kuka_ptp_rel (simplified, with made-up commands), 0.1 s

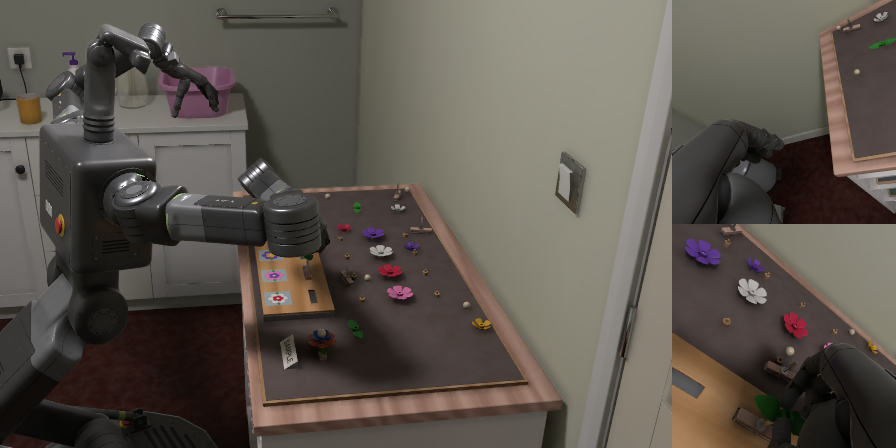R joints 114 60 -105 139 -123 92 -77, 412 -239 79, 0 0 -100, 91 -41 0, 2, tips 17 34 106, 18 58 108, 7 44 67, -10 42 60, -22 40 54. L joints 116 79 -68 122 -91 95 -137, 400 338 264, 0 0 -100, -100 0 0, 96, tips 15 12 123, 21 -106 124, 4 -106 125, -13 -107 122, -28 -104 102. Torso joints 202. Base. Camera -379 -1551 893, 50 75 -43, 84 -54 2

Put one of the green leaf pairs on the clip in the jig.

R: PTP_REL {A1 -0.39, A2 -1.65, A3 -0.71, A4 0.43, A5 -1.68, A6 2.41, A7 2.27}
R: GRIP(0.0)
